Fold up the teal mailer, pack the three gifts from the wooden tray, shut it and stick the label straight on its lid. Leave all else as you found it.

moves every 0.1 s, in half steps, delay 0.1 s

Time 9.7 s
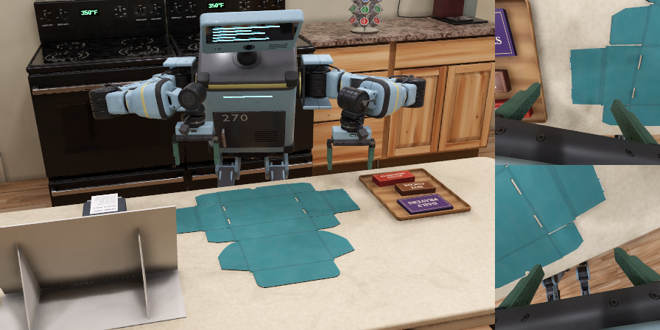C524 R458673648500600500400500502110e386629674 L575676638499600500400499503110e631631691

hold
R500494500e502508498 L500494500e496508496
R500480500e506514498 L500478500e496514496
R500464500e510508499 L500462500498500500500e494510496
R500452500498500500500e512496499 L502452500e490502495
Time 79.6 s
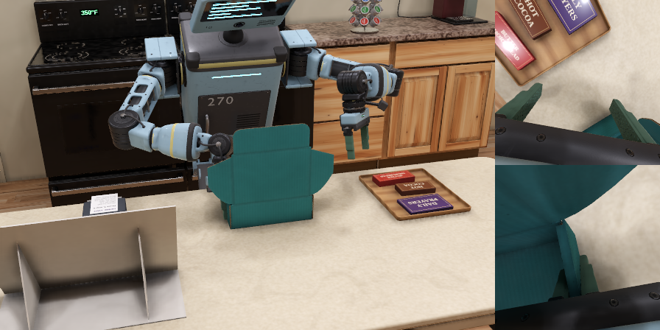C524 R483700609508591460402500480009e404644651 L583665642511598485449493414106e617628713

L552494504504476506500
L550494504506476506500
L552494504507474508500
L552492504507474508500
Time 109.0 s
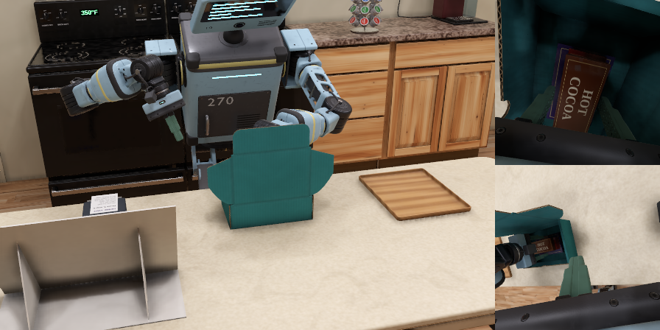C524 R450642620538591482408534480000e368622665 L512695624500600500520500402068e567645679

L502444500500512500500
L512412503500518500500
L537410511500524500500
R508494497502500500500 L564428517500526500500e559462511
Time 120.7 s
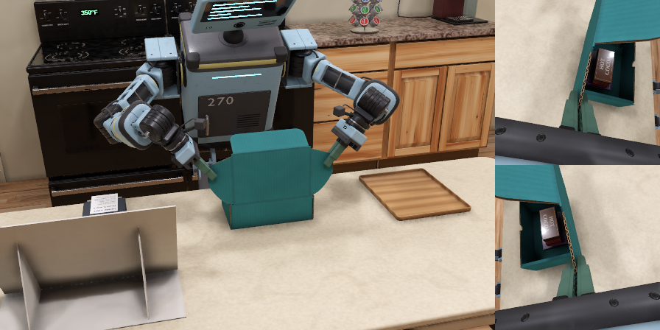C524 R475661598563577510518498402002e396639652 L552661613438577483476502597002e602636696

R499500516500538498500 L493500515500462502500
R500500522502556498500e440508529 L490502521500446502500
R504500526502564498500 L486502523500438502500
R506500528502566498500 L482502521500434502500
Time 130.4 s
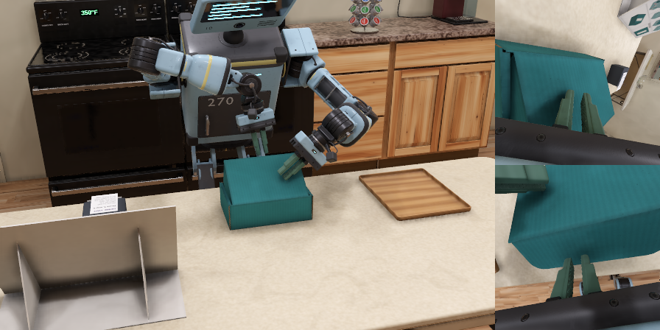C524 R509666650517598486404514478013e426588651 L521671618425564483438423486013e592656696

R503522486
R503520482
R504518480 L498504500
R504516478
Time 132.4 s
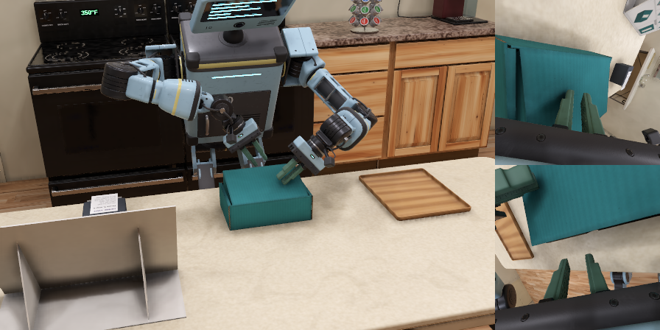C524 R508673653558581505419558495025e405605648 L520676620425564484437423486013e592658698

R503456534532512441500 L500522500
R502460530532510443500 L500524500
R502466524528510450500 L500518498
R499474516523508456500e458568525 L500516498
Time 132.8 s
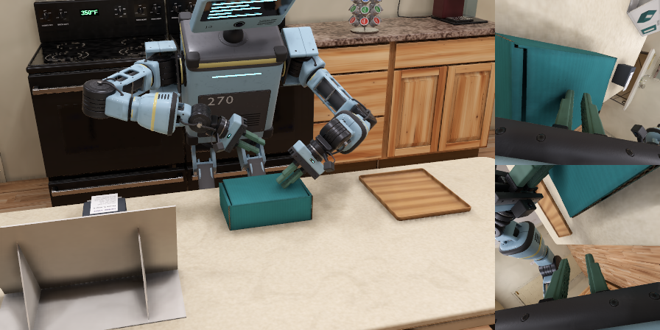C524 R509663660587547514451585519025e386620653 L520680621425564484437423486013e592659699

R497478514519508460500e462582531 L502512498
R490482507517510467500e463594541 L502510498
R484484503516512469500 L500510498
R480486502514512471500
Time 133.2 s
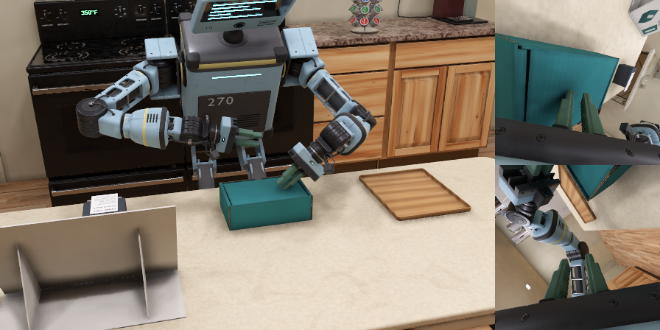C524 R507658662597519512478591534025e378637660 L520681621425564484437423486013e592660699

R465490487508516475500 L500512498
R437500465501526484500
R420508452497532490500
R420510448497530490500 L500506498
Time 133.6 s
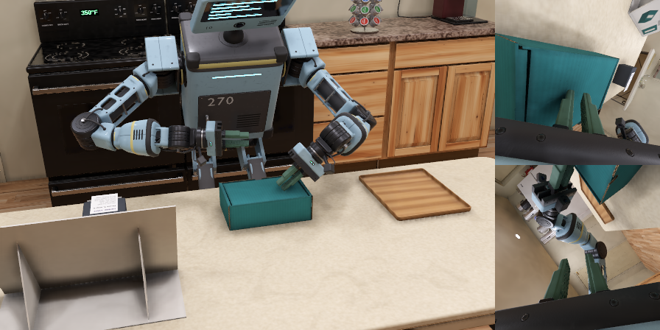C524 R496657657600503496498592539025e368653675 L520681621425564483438423486012e592660700

R424512448497526492500 L500500498
R426512448499526492500 L502496498500502498500
R424510448497528490500 L504486500495514490500
R419514444497530490500 L508476499489528483500
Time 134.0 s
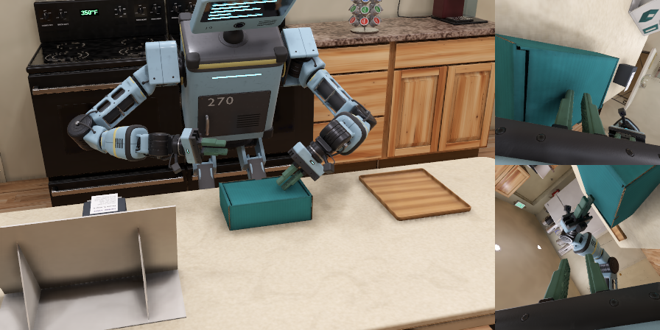C524 R479659646597497476512592536025e359661695 L520681620426565485436424488014e592660699

R411514439497532490500 L512470501486536479500
R399516434497536490500e509542588 L516472503486542475500
R387518439497538492500e507532586 L522474502484546473500
R376518455498534502500 L528478504482548471500
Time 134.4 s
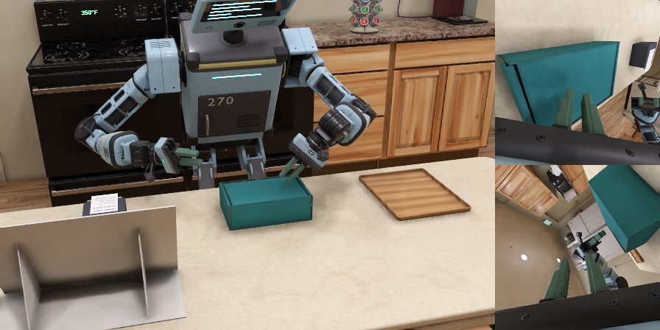C524 R458662633588490453526592529025e359670714 L523674621435576497425436516014e590652692

R372516476499528512500 L532484503484548471500
R371516492502522520500 L534486503484548471500
R372516504504520526500 L537490505484548471500
R370516510504520526500 L539490505484548471500
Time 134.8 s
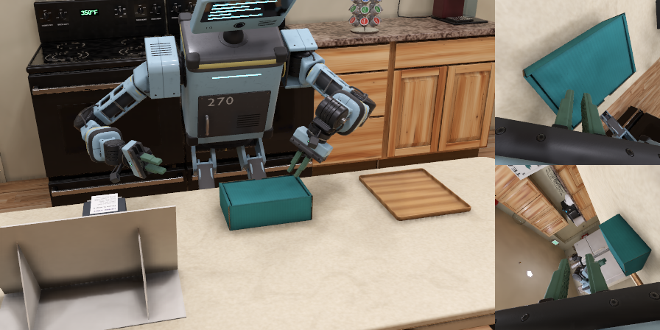C524 R430666629577499437521595524025e354666730 L530671622453588507426457551014e587642687

R371516512504518526500e477444568 L539490505484548473500
R368516510504520526500e485448561 L536490503484548473500
R368516508502520528500e490454555 L536490503482548471500
R368518510502520528500 L537490505482548471500
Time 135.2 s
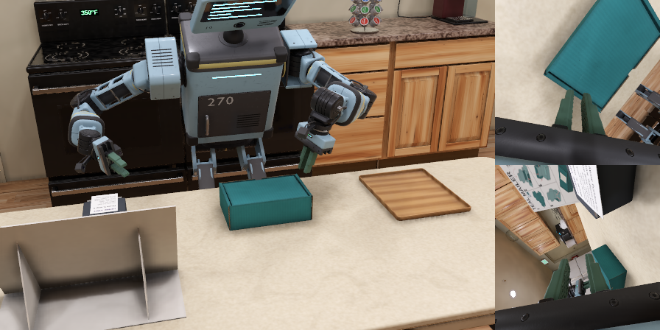C524 R402670632566516426505597525025e348653745 L539669622475597508444479580014e587636685

R386514509504516522500 L539490505484548471500e518466505
R438508505503508512500 L539490505484546473500e525458508
L532492503486538477500e523466510
R500502498500502500500 L516496501493520489500
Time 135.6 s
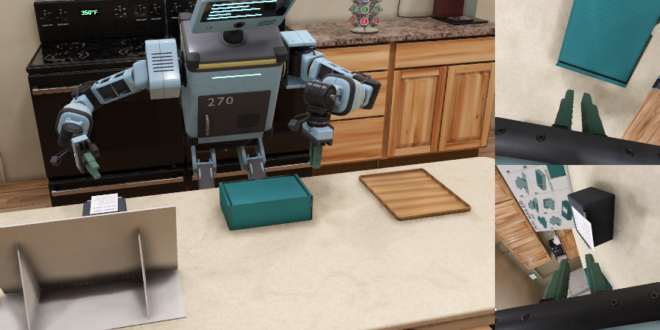C524 R383672634557526422494596527025e348648753 L546667623495600501470498595014e591628686

hold
L500500500500500500500
hold
R504508496498500498500
R509528485490502497500
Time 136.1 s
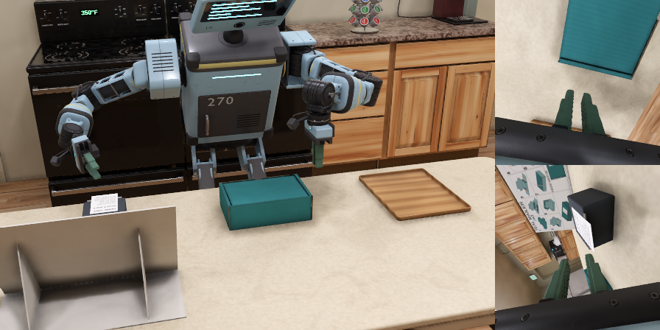C524 R383672633556526421494596527025e348648753 L548666624500600498479502598014e593626686

R516544475484504497500
R519548466482504497500
R521540464486504499500
R523526462
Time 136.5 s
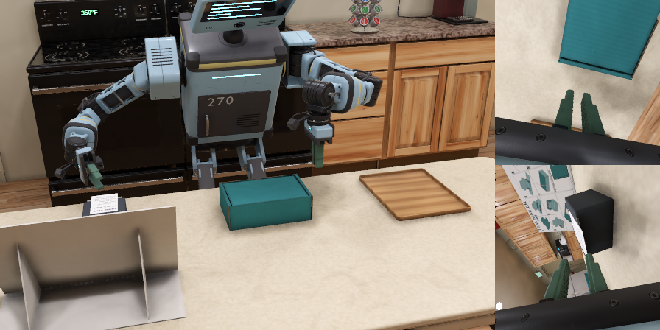C524 R386680628555516418496599517025e354662750 L548666624500600498478502598014e593627686

R521514462498500500500
R518508469
R512506477
hold
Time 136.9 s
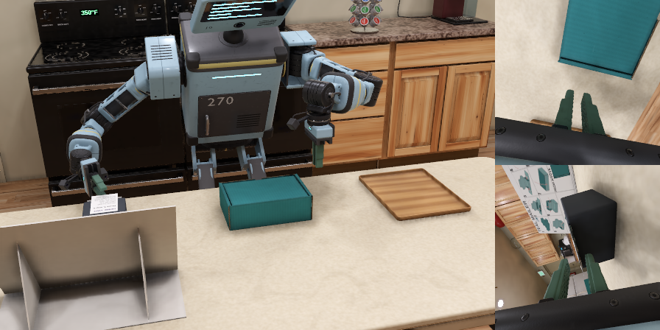C524 R391684620554513417497599513025e356668742 L548666624500600498478502598014e593627686

hold
hold
hold
R500500500500500500475
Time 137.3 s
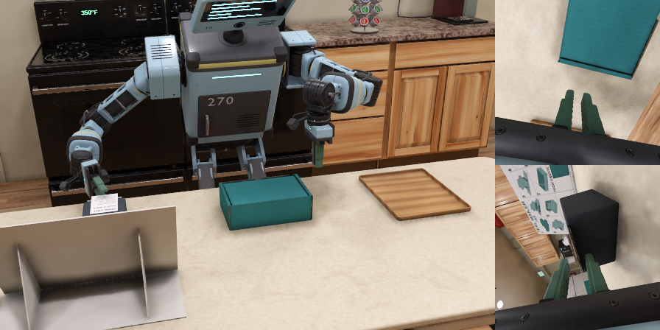C524 R391684619554513417497599513025e356668741 L548666624500600498478502598014e593627686

hold
hold
hold
hold
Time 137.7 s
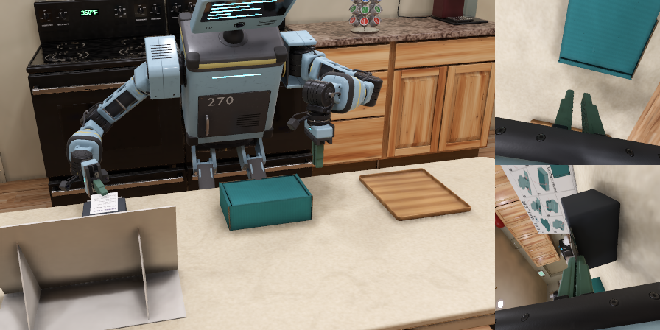C524 R391684619554513417497599513000e356668741 L548666624500600498478502598014e593627686

R500504500
R500488502
R502448506e466450505
R519420511e452426502
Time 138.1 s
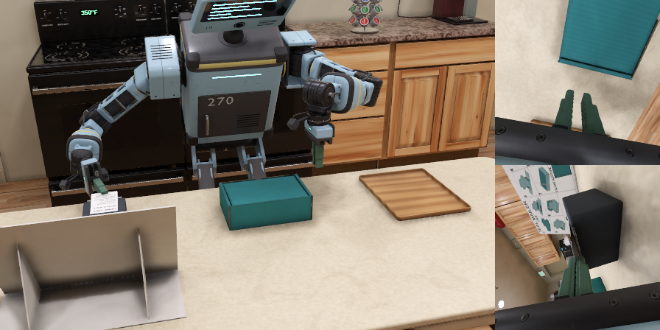C524 R391682619554513417497599513000e356667741 L548666623500600498478502598014e593627686

R553430508
R580456502
R594478499500502500500
R596494499
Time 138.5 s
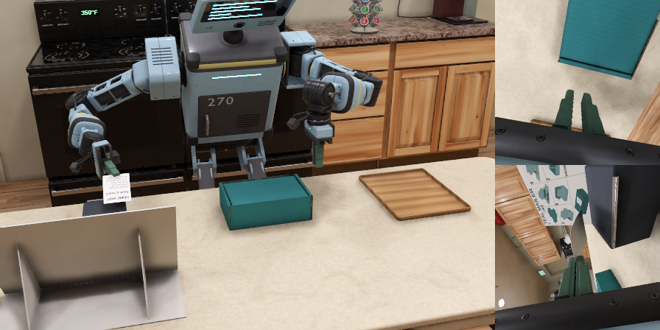C524 R404669620554513417497599514000e346652738 L548666624500600498478502598014e593627686

R590498497
R582498496e496468418
R570498499e502478428
R556500498e508494443
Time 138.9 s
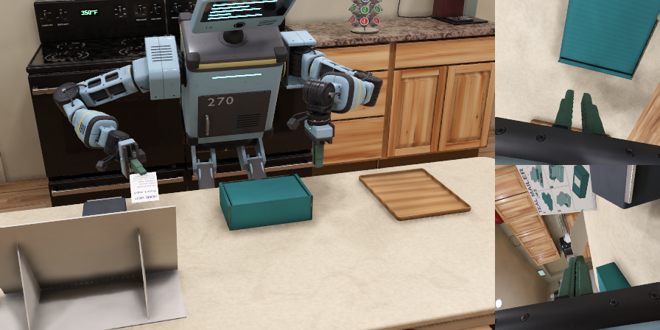C524 R423668619553513416497599514000e342640720 L548666623500600498478502598014e593626686

R552502500
R552500498500500500500
R564500497
R574500498
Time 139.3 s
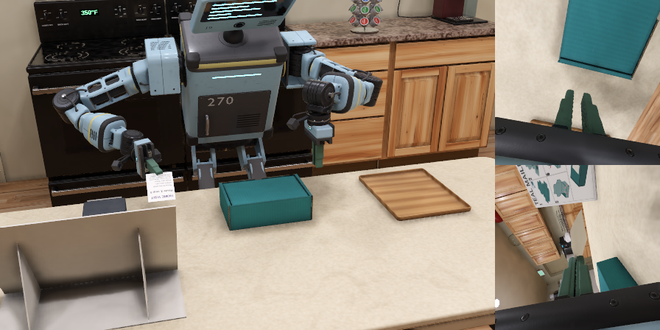C524 R434668619553513416497599513000e344642710 L548666624500600498478502598014e593627686

R584500499500500500500
R593502505
R599502512
R600502520
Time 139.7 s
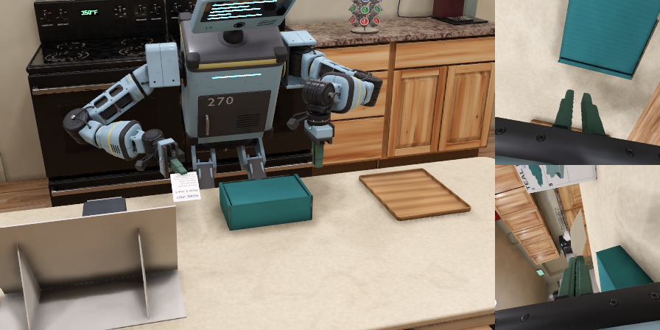C524 R454668619553513416497599513000e354658700 L548666624500600498478502598014e593627686

R600504524
R599506528
R597506529
R597504529
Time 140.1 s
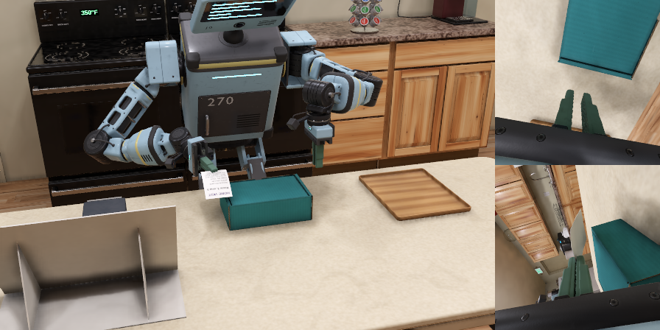C524 R474669624553513416497599513000e372674693 L548666624500600498478502598014e593627686

R597506531
R595510531
R580520528
R552536520
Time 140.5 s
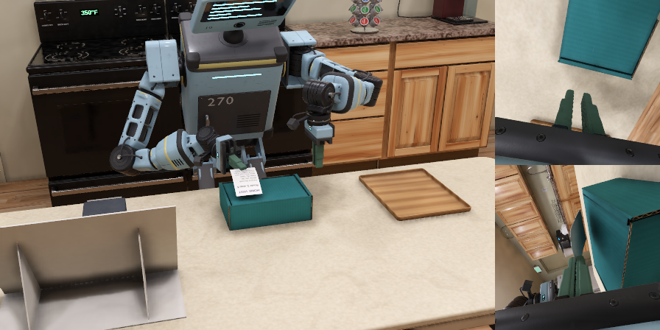C524 R497671631553513416497599513000e393686690 L548666624500600498478502598014e593627686

R525546514
R507540508
R500526504
R498514502
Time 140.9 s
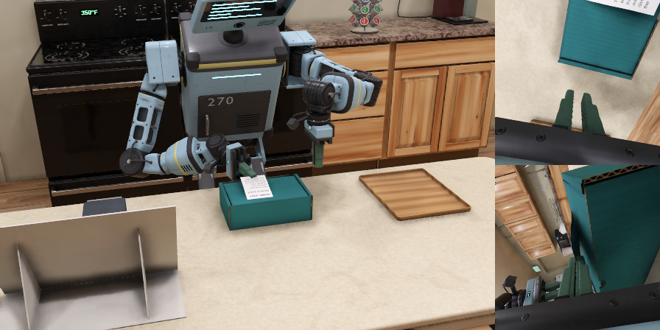C524 R503678633553513416497599513000e400691694 L548666624500600498478502598014e593627686

hold
hold
hold
L463508489
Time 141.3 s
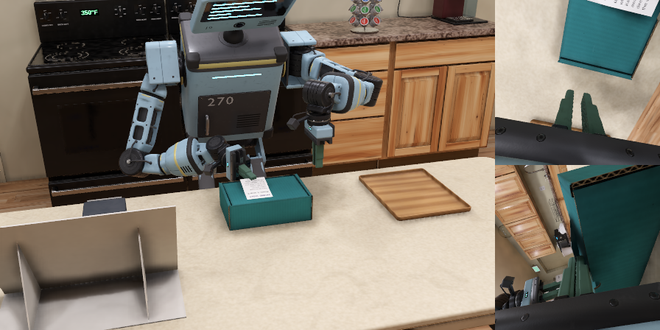C524 R502680634553513416497599513000e399691695 L548666624500600498478502598014e593627686

L426514478
L408518473
L412518473
L414518473
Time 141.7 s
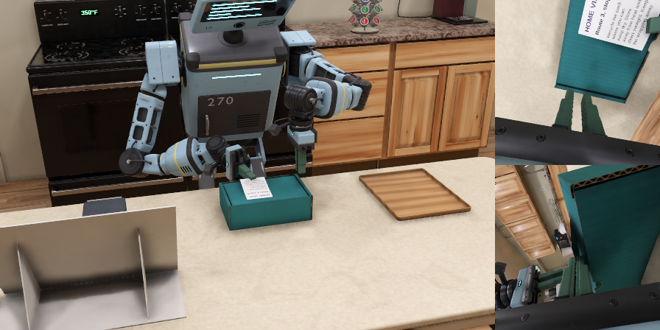C524 R502680634553513416497599513000e399691695 L533669619500600498478502598014e583628681

L412518473
L410520473e418498474
R500500500 L416524474500502500500e420496480
L436540481
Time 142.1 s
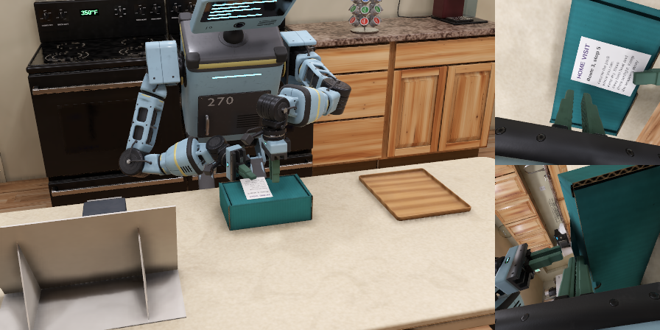C524 R502680634553513416497599513000e399691695 L516673614501600498478502598014e566628674

L461554487
L481550493
L494534498
L500516500
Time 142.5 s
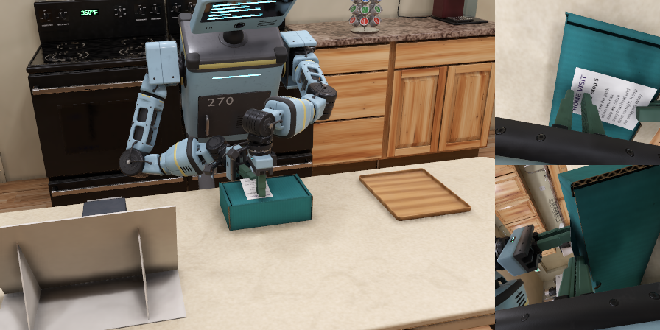C524 R502680634553513416497599513000e400691695 L506683612501600498479502598014e555631673

L500508500498500500497
hold
L502508498500500500500
hold
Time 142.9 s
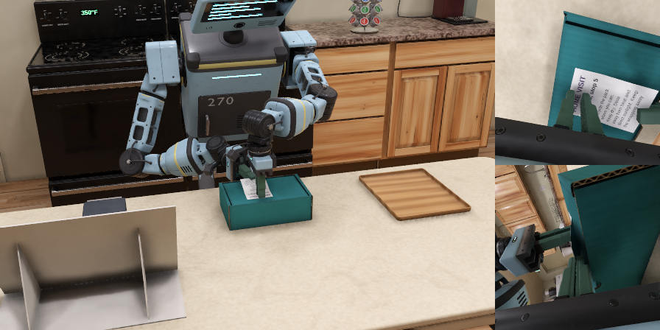C524 R502680634553513416497599513000e399691694 L506684612500600498479502598011e555632673

hold
R500496500500500500514 L502510498
R500492502 L502512498
R495488510
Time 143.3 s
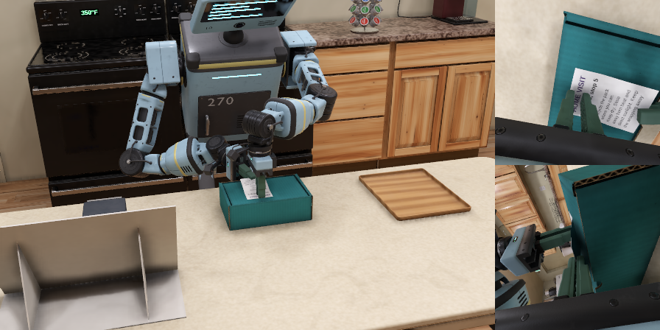C524 R502679634553512416497599513008e400691694 L506684612500600498479502598012e555632673

R483492517
R461486517
R438482509500498500500 L502510498
R427484488498496500500 L500500500
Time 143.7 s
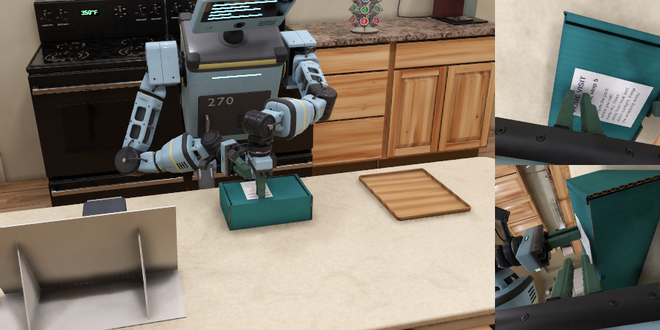C524 R496676637553513416497599513014e395690696 L506684612500600498479502598011e555632673

R425486468498496498500 L500490506
R422488458498496498500 L495484533
R423488460496496498500 L489486559
R423488460496496498500 L490500549
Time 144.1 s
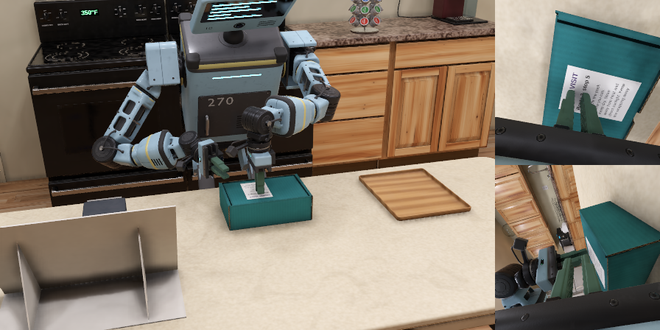C524 R480673631556511418498599511014e377681696 L505682616500600498479502598011e557632673

R422488458 L496514522
R422488458498496500500 L498520506
R427488462496496500500 L500520502
R456494477 L500512500
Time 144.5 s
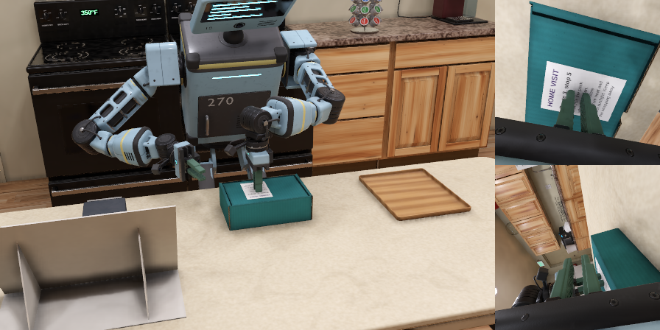C524 R463670622559509420498600509014e361667698 L504684621500600498479502598011e561635674

R485500491 L500510500
L500500502e502492500
L499490508
L493482535
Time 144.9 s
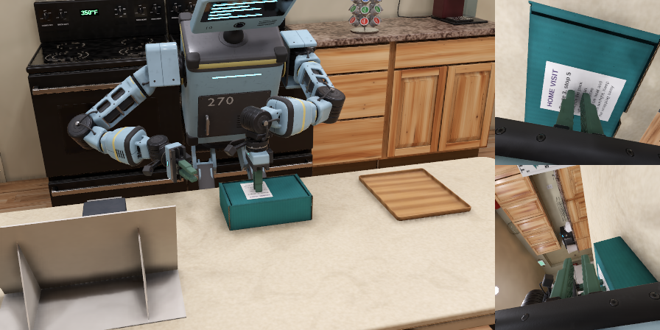C524 R459670620559508420498600509014e358662699 L504684621500600498479502598011e561635674

L488486557
L492502547
L496514522
L498520506
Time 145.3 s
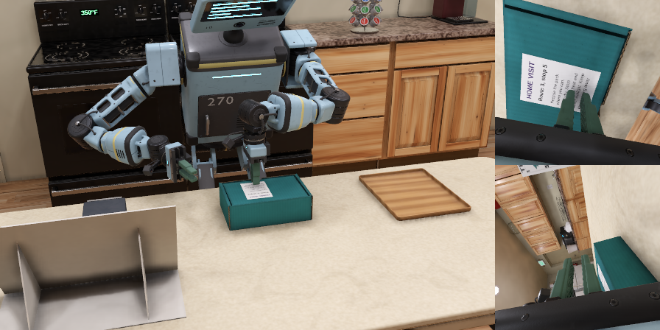C524 R459670620559508420498600508014e358662699 L502682631500600498479502598011e565636676

L498520500
L500512500
R500500500
hold
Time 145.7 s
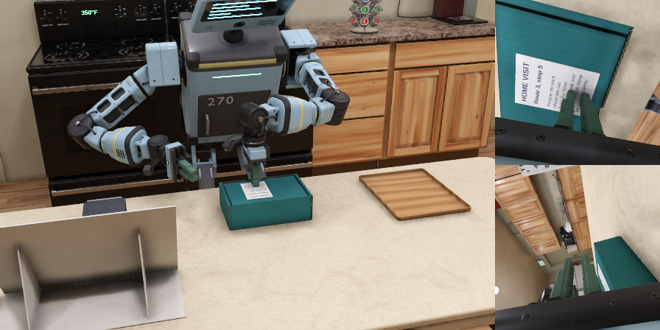C524 R459670620559508420498600508014e358662699 L502684631500600498479502598011e565637676

hold
R500500498500500500536 L506470502500500500539
L518434503
L544428505
L573450510e567458515
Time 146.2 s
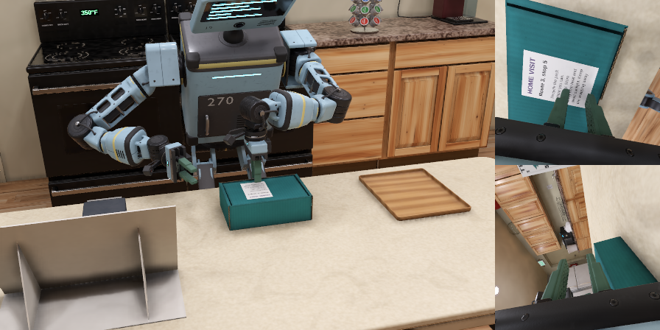C524 R459670620559508420498600509036e358662699 L503677631500600497479502598033e567634676

L589466513e580456524
L593474515e579472532
L593480515
L593480515
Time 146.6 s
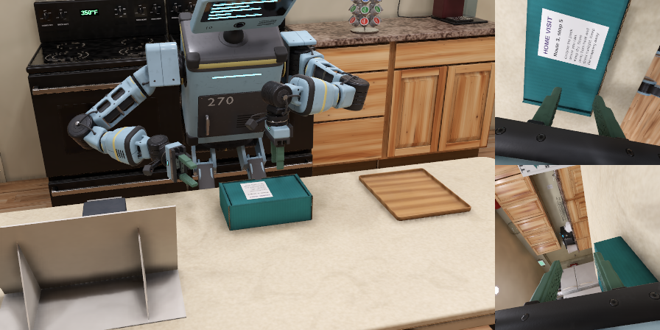C524 R459670620559508420498600508050e358662699 L521669633500600497479503598050e583627681

L593480515
L593480515
L593480515
L587482513
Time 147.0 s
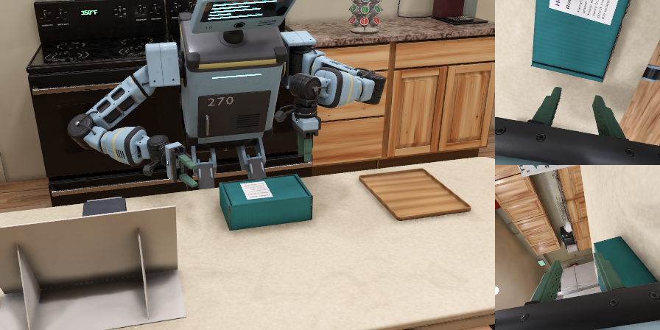C524 R459670620559508420498600508050e358662699 L540665636500600497479503598050e598626690

L553488506e528488526
L516496503
L500500500
hold
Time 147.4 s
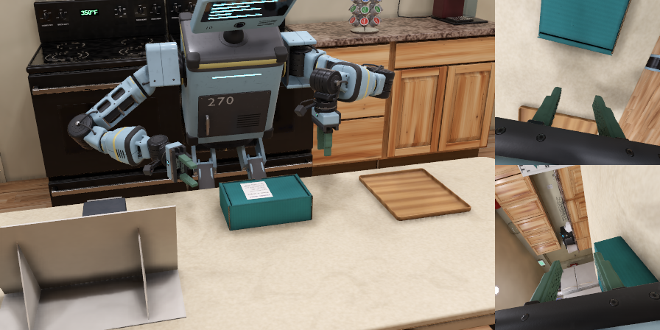C524 R459670620559508420498600508050e358662699 L554662638500600497479503598050e605624696

hold
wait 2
L498500498
hold
hold
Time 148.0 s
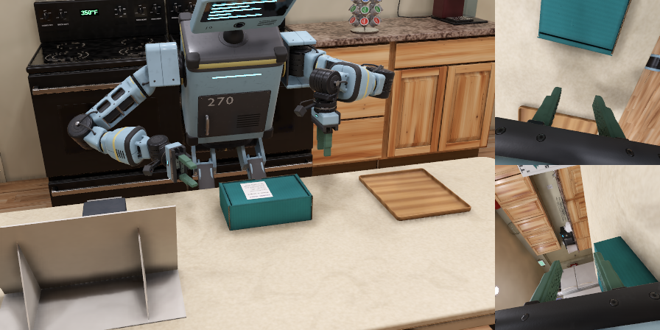C524 R459670620559508420498600508050e358662699 L554662638500600497479502598050e605624696

hold
hold
hold
hold
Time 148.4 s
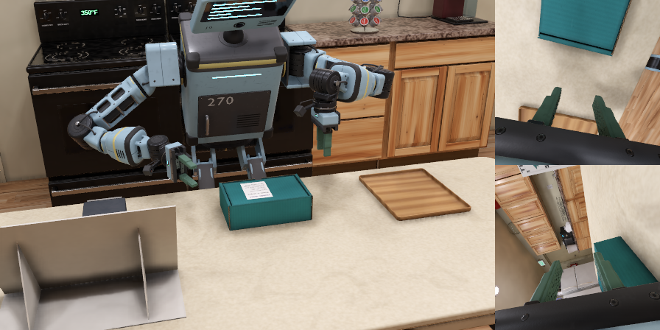C524 R459670620559508420498600508050e358662699 L554662638500600497479503598050e605624696

hold
hold
hold
hold
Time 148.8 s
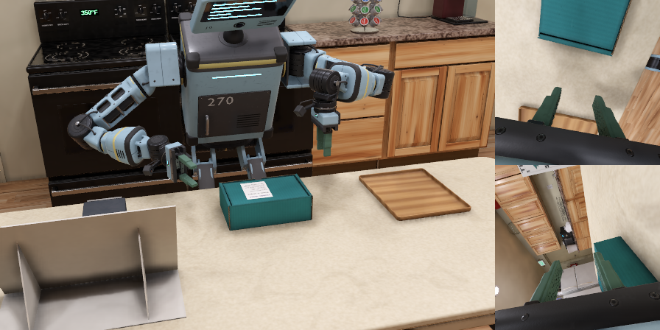C524 R459670620559508420498600508050e358662699 L554662638500600497479503598050e605624696

done
